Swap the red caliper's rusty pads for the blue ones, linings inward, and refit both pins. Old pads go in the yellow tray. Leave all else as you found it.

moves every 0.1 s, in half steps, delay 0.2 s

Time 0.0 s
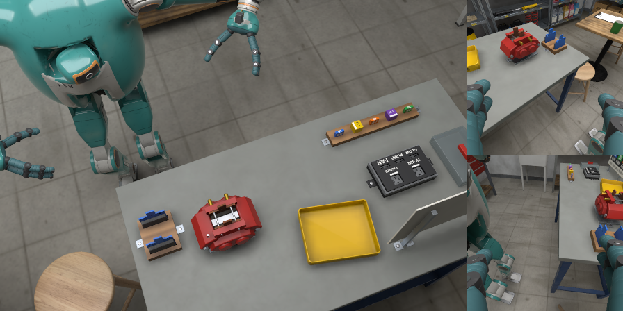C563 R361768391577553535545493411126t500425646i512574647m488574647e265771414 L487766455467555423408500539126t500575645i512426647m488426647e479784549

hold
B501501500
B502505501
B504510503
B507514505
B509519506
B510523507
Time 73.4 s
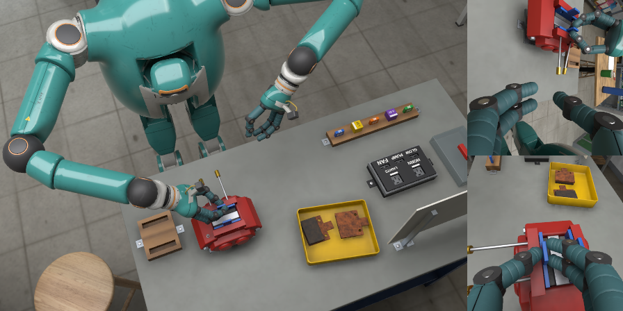C563 R478796360573568509523489403004t500488645i512510646m488510646e364744376 L501779406447572456430433475018t500518645i512483646m488483647e573732494

R472454496t500498501 L467514491
R462444494t500499501i500502500m500502500 L458518487
R449444488502498500500 L448522485
R437452479506494499500 L444522486
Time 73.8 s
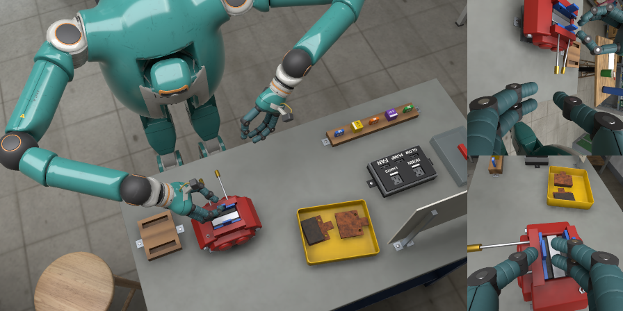C563 R474789359573568509523489403015t500483645i512515646m488515646e360740377 L497781405447572456430433475018t500518645i512483646m488483647e573735490

R427472467509492496500 L444522486
R423490460511490494500 L444522486
R423500458511488494500 L449520488
R429500459511488494500 L459518490
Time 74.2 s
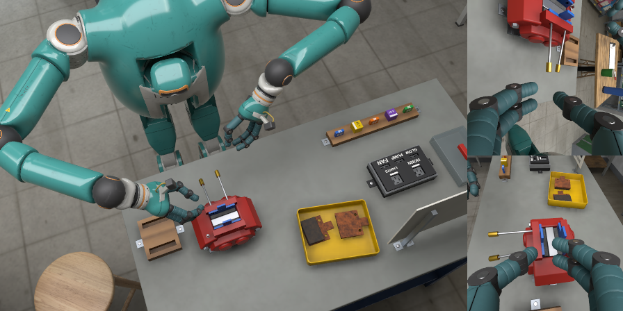C563 R461779355573567514526492404017t500482646i512517646m488516646e350739380 L485786402447572456430433475018t500518645i512483646m488483647e572743478

R443500468509492496500e491508504 L471514492
R463502480506494499500 L479508494
R482500490 L490504498
hold
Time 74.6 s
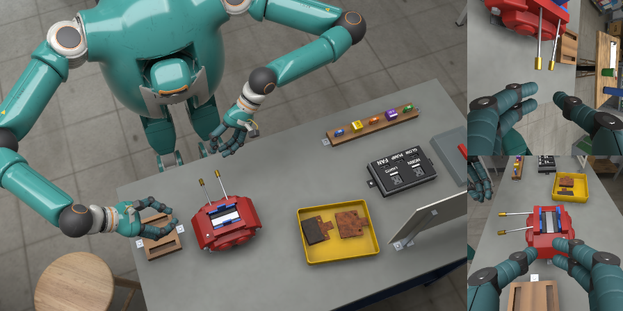C563 R446779346574562525533499406017t500482646i512517646m488516646e346743382 L476790400447572456430433475018t500518645i512483646m488483647e569751468

hold
hold
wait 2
L500502500
hold
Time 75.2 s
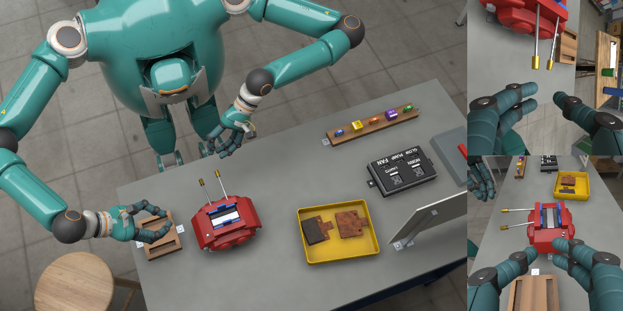C563 R443779345574562527535500406017t500482646i512517646m488516646e346743382 L475790399447572456430433475018t500518645i512483646m488483647e568752466

hold
hold
L485518493
L470534486e482530468
L470534477e481530465
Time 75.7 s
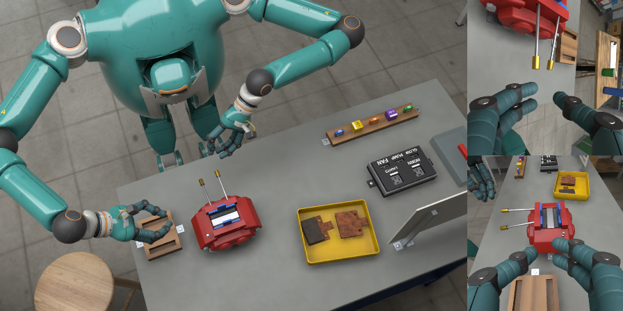C563 R443779345574562527535500406017t500482646i512517646m488516646e346743382 L475791399447572456430433475018t500518645i512483646m488483647e568752466

L479524473e483522472
L492516478
L502506482
L505502485
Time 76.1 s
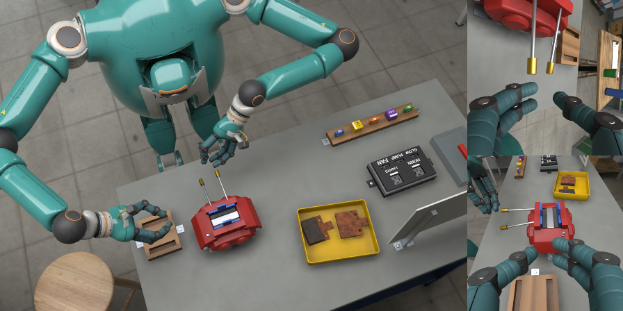C563 R443779345573562527535500406017t500482646i512517646m488516646e346743382 L469797395447572456430433475018t500518645i512483646m488483647e564758460

L508500483
L513500478
L516500473i500499501
L516500471
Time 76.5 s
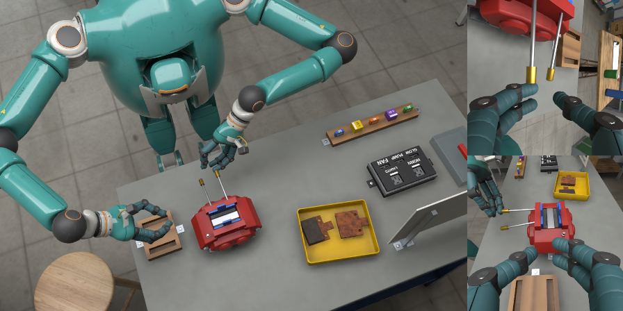C563 R443779345574562527535500406017t500482646i512517646m488516646e346743382 L469798392446572457430433475018t500518645i512484646m488483647e563758458

L516498471
L515498468i500499501
L513498466
L511498468
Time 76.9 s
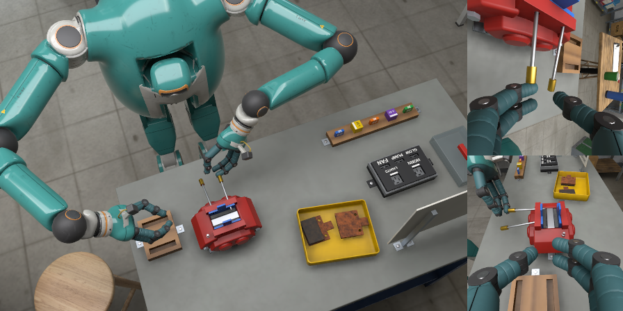C563 R443779345574562527535500406017t500482646i512517646m488516646e346743382 L472798388446572457430433474018t500518645i512483647m488483647e563758458

L510496469i500499500
L509496477
hold
hold
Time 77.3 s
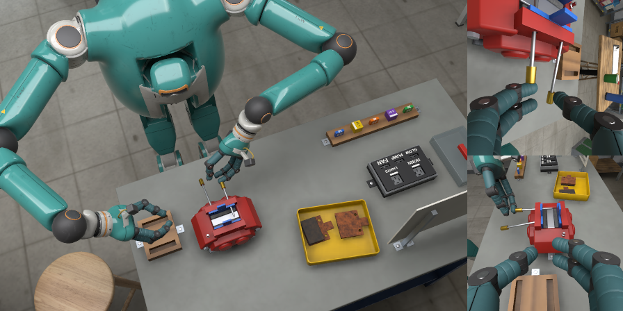C563 R443779345574562527535500406017t500482646i512517646m488516646e346743382 L473798383446572457430433474018t500518645i512483647m488483647e562758456

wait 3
L506500491
L507500487
L508500483
L508498481
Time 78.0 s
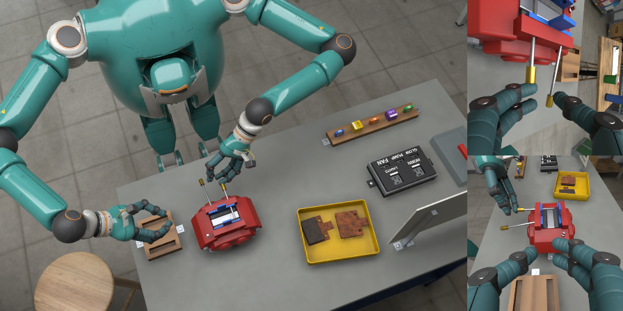C563 R443779345574562527535500406017t500482646i512517646m488516646e346743382 L474798382446572456430433474018t500518645i512483646m488483647e562757456

L508498481
L508498479
L508498479
L510498482
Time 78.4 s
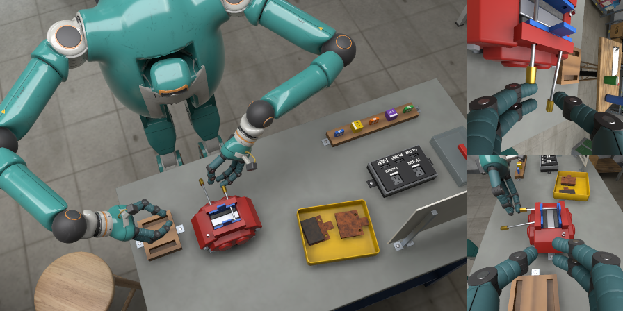C563 R443779345574562527535500406017t500482646i512517646m488516646e346743382 L474798380446572457430433474018t500518645i512483646m488483647e562757455

L510500482
L508500481i500498501
L510498482
L510498480
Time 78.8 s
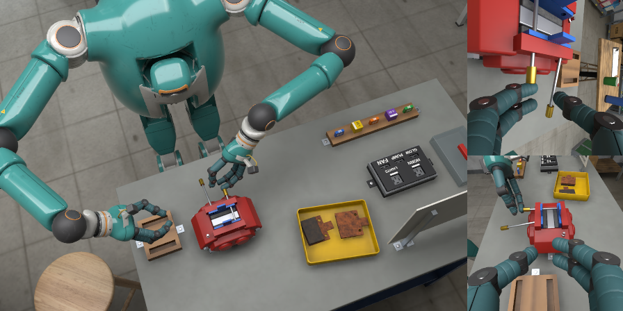C563 R443779345574562527535500406017t500482646i512517646m488516646e346743382 L475798378446572457430433474018t500518645i512483646m488483647e561757454

L510498480
L510500482
L510500482
L510498480
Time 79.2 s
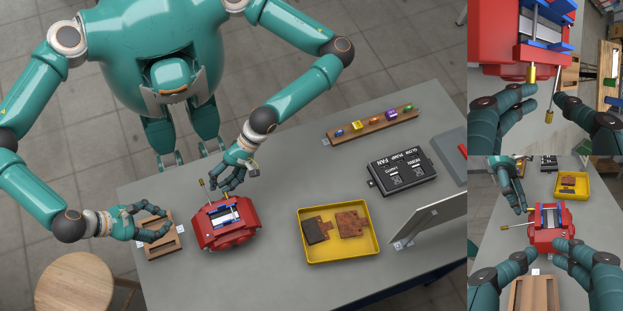C563 R443779345574562527535500406017t500482646i512517646m488516646e346743382 L476798375446572457430433475018t500518645i512483647m488483647e561757453

L510498480
L513498476
L501502496500500500500
L502500498498500500500i500496502
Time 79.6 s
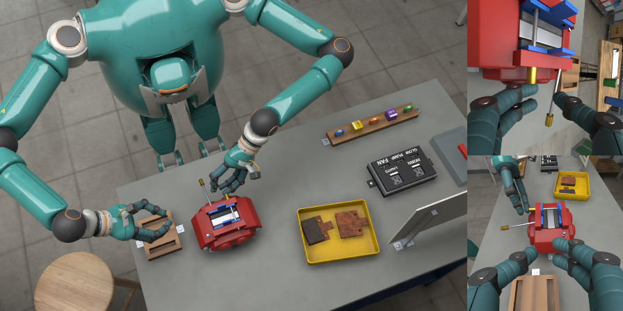C563 R443779346574562527535500406017t500482646i512517646m488516646e346743382 L476798374446572457430433474018t500518645i512484646m488483647e560758452

hold
hold
hold
Li500496501
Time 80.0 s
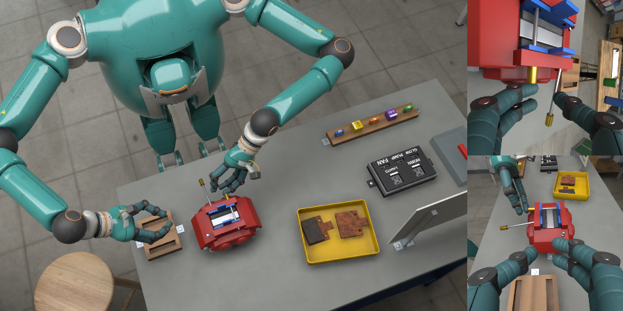C563 R444779345574562527535500406017t500482646i512517646m488516646e346743382 L476798374446572457431433474018t500518645i512484646m488483647e560758453

L503500495
L498498510496498499500
L485498532
L469498559i500499500
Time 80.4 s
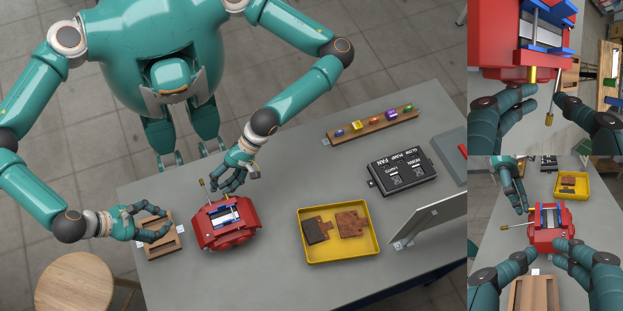C563 R443779345574562527535500406017t500482646i512517646m488516646e346743382 L476798375446572457431433474018t500518645i512483647m488483647e560758453

L459496579498500498500i500502499
L450500575
L440512553
L441522520i500501500
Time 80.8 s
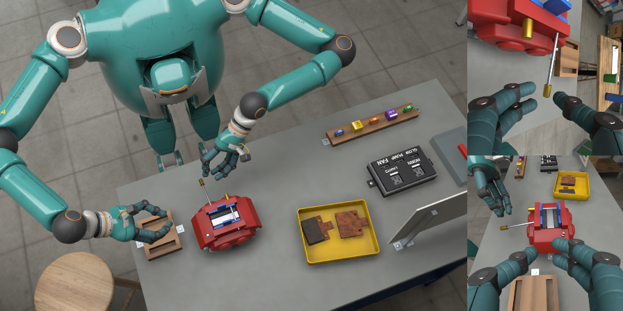C563 R444779345574562527535500406017t500482646i512517646m488516646e346743382 L469798388448572455430433475019t500518645i512481647m488483647e562759456

L449526491
L468520479
L490510478e489500485
L506500481e501488494
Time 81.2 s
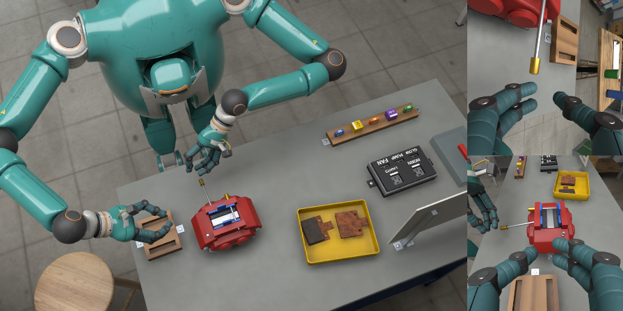C563 R443779345573562527535500406017t500482646i512517646m488516646e346743382 L457802391447572455430433475019t500518645i512482647m488483647e556766451

L509494486
L508490489
L510482492
L512478490
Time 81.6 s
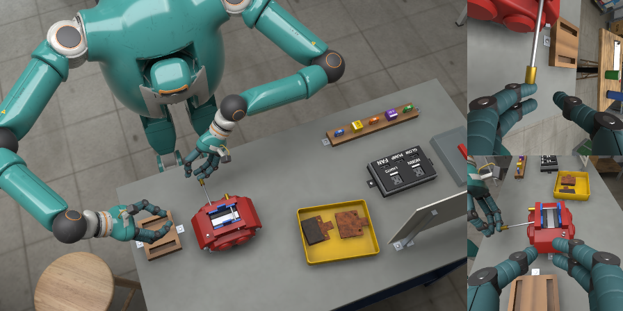C563 R443779345573562527535500406017t500482646i512517646m488516646e346743382 L458802388447572456430433475019t500518645i512482647m488483647e555766448

L513480486i500502499
L515486479
L516492471
L516496464
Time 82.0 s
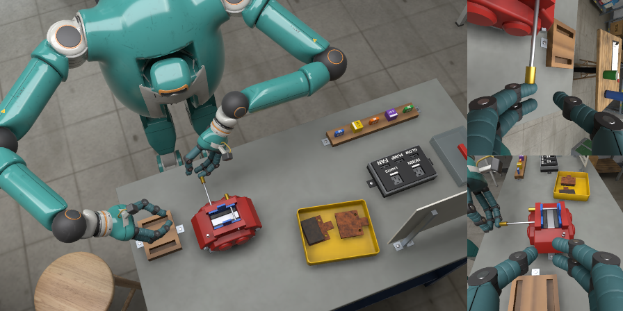C563 R443779345574562527535500406017t500482646i512517646m488516646e346743382 L459799388447572456430433475018t500518645i512483646m488483647e556763448

L516498464i500500501
L516498464i500499501
L516498464
L514498464i500498501
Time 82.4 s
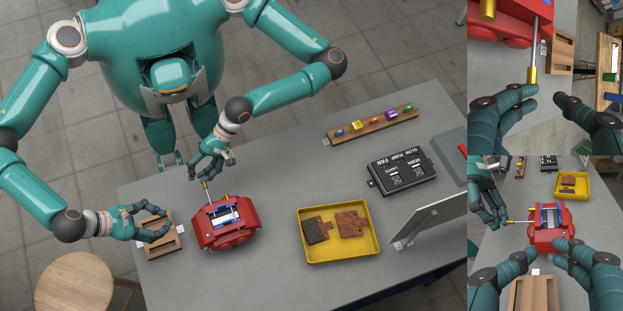C563 R443779345574562527535500406017t500482646i512517646m488516646e346743382 L461798383447572456430433475018t500518645i512485646m488483647e556762448

L511496466i500498502
L510496471i500497502
hold
hold
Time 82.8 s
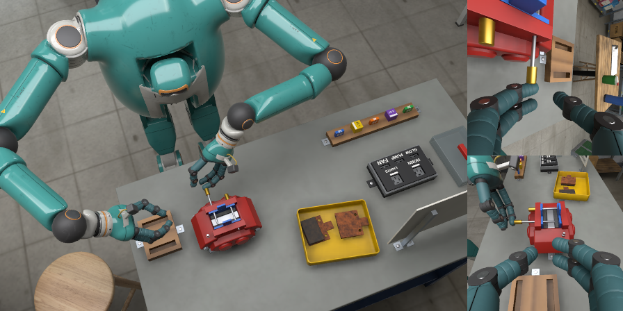C563 R443779345574562527535500406017t500482646i512517646m488516646e346743382 L462798378447572456430433475018t500518645i512484646m488483647e555761446

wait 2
L506500489
L507500485i500498500
L508500483i500497500
L508500481
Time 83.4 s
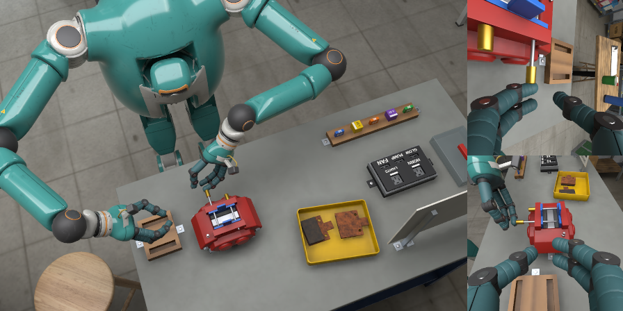C563 R443779345574562527535500406017t500482646i512517646m488516646e346743382 L463798378447572456430433475018t500518645i512483647m488483647e555761446

L510498480
L511498478
L511498478i500499501
L511500478
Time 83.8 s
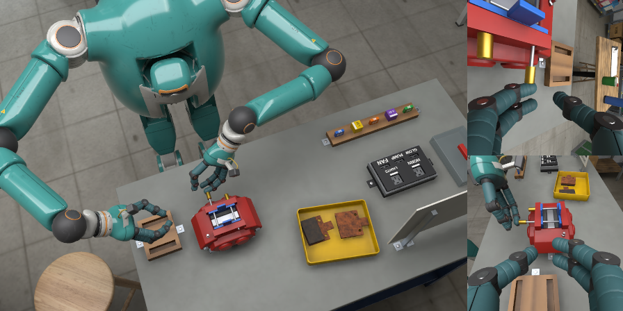C563 R443779345574562527535500406017t500482646i512517646m488516646e346743382 L463798376447572456430433475019t500518645i512482646m488483647e554761445

L511498478
L513498478
L513498478
L511498478
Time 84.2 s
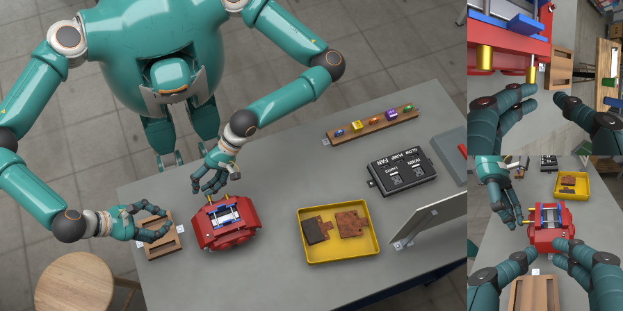C563 R443779345574562527535500406017t500482646i512517646m488516646e346743382 L464798373447572456430433475018t500518645i512483646m488483647e554761445

L511498478
L513498478
L513498478
L513498478
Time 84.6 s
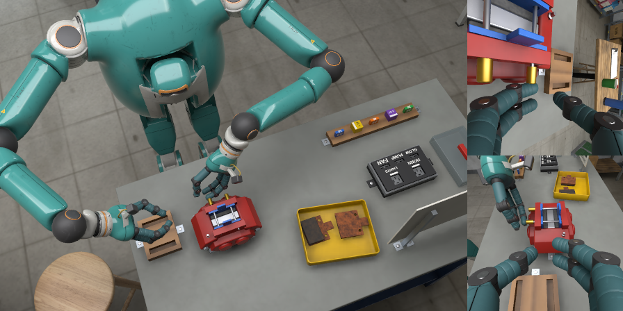C563 R443779345574562527535500406017t500482646i512517646m488516646e346743382 L465798371447572456430433475018t500518645i512484646m488483647e553761444

L513498476i500496502
L514498472
L503500496498500500500
L504500499
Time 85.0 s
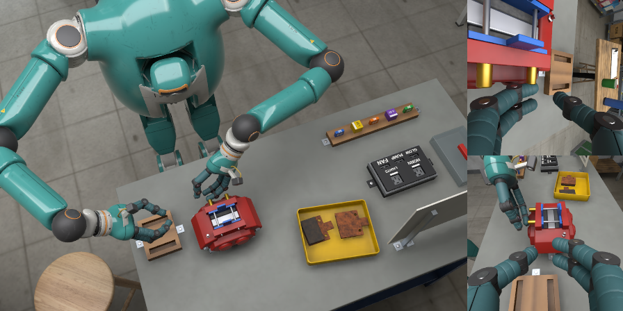C563 R443779346574562527535500406017t500482646i512517646m488516646e346743382 L465798370446572457430433474018t500518645i512484646m488483647e553761444

Li500496501
hold
hold
hold
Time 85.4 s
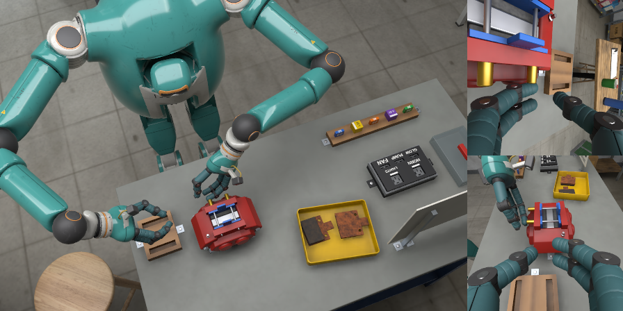C563 R444779345574562527535500406017t500482646i512517646m488516646e346743382 L465798371446572456430433475018t500518645i512483647m488483647e553761444

R496496497t500494500i500506500m500506500 L501490515496498499500t500506500i500490501m500494500
R493490496t500486500i500514500m500514500 L505480534t500514500i500479500m500486500
R489486496t500483500i500517500m500517500 L527468546t500516500i500481499m500484500
R485486495 L556462546i500491499
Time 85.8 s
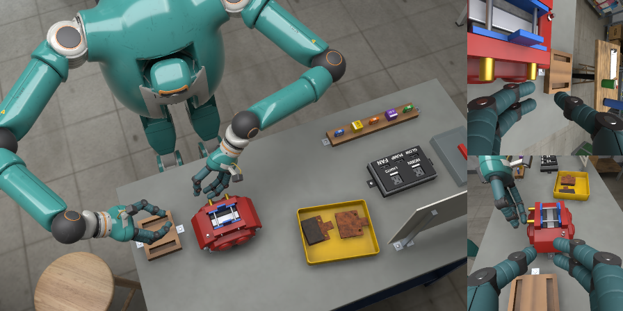C563 R443779345573562527535500406023t500479646i512519646m488519646e346743382 L465797373447572455430433475026t500522645i512477648m488480647e554760445

R483484494 L570460545i500499499
R481484494 L575460544
R479484494 L575460542
R481486494 L575460540
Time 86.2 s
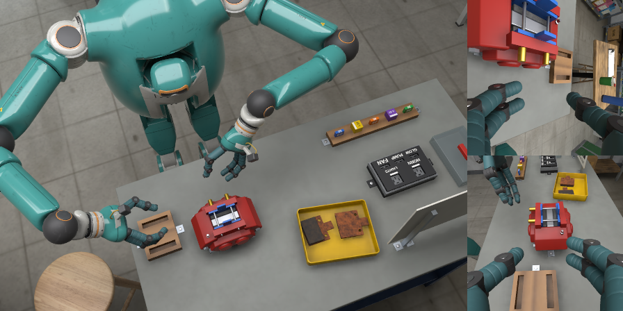C563 R439775344574562527534500406052t500465646i512534647m488534646e345742382 L477789383447572454430433475053t500535645i512465647m488466647e563754456

R485486495 L574462540
R487488495 L570464539
R491492496 L553472529
R493496496 L535480519
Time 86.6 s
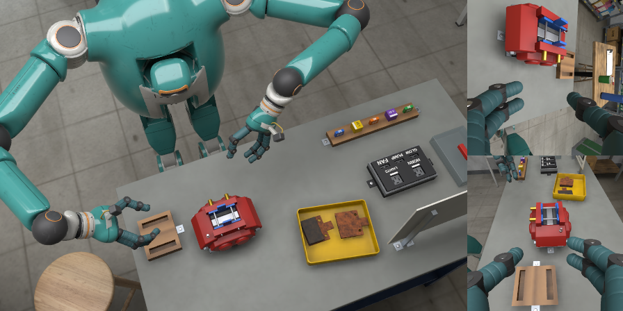C563 R435772342574562527534500406053t500464646i512535647m488534646e343740383 L494780392447572454430433475053t500536645i512465646m488466647e571745474

R496498497 L518490510
hold
hold
hold
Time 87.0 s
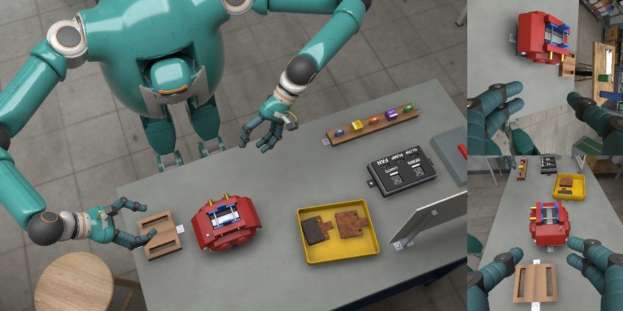C563 R434771342574562527534500406053t500464646i512535647m488534646e343740383 L500776396447572454430433476053t500536645i512465646m488466647e573739484

hold
hold
hold
hold
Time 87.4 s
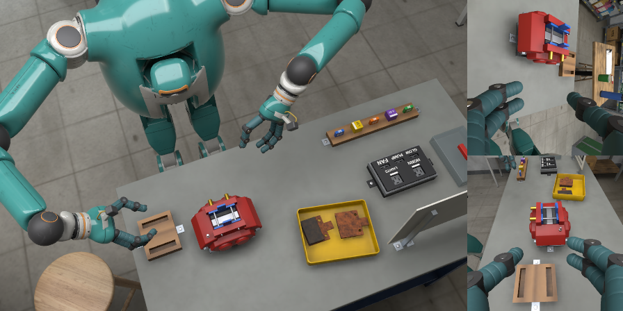C563 R434771342573562527534500406053t500464646i512535647m488534646e343740383 L500776396447572455430433475053t500536645i512465646m488466647e573739484

hold
hold
hold
hold
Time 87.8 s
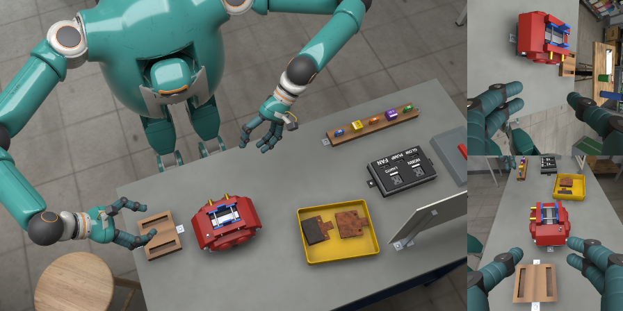C563 R434771342573562527535500406053t500464646i512535647m488534646e343740383 L500776396447572455430433475053t500536645i512465646m488466647e573739484

done
